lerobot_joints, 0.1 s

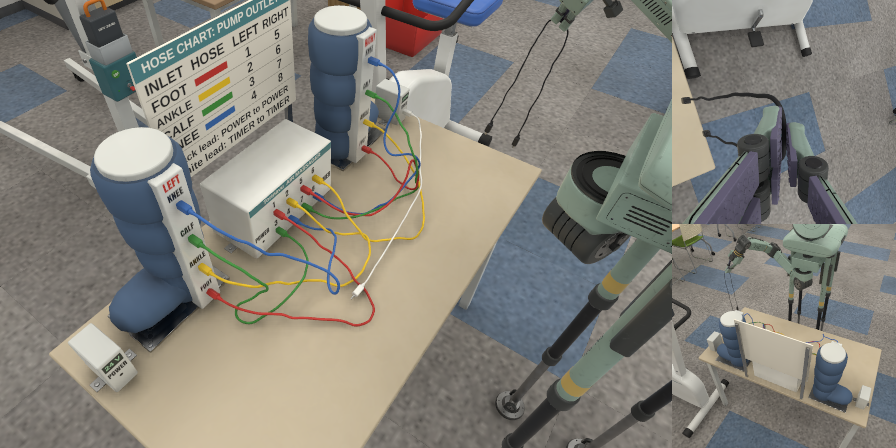R joints 118 107 -56 102 86 -96 0, 469 -493 400, 26 -52 -81, -28 -85 45, 3. Torso joints 619. Base. Camera 274 703 913, 37 -54 -76, -81 -58 2
{"j1.pos": 117.8, "j2.pos": 107.2, "j3.pos": -56.4, "j4.pos": 102.3, "j5.pos": 86.3, "j6.pos": -96.1, "j7.pos": 0.0, "grip.pos": 3, "t1.pos": 618.6, "forward.pos": 0.0, "left.pos": 0.0, "turn_left.pos": 0.0}

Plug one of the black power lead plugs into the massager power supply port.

{"j1.pos": 117.8, "j2.pos": 107.2, "j3.pos": -56.4, "j4.pos": 102.3, "j5.pos": 86.3, "j6.pos": -96.1, "j7.pos": 0.0, "grip.pos": 0, "t1.pos": 618.6, "forward.pos": 0.0, "left.pos": 0.0, "turn_left.pos": 0.0}
